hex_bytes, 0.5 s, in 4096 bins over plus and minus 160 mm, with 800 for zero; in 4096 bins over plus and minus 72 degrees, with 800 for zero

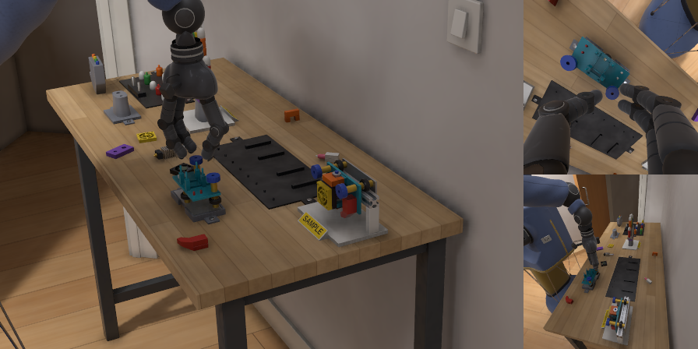R -159 659 1542, 0 100 0, -84 0 54, 27, tips 0 -26 177, 15 24 178, -15 24 178. Base. Camera 759, -2 42 91, 100 5 0

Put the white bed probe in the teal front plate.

7B57D57807FD8007E3D1B800800800800800800800800800800800800
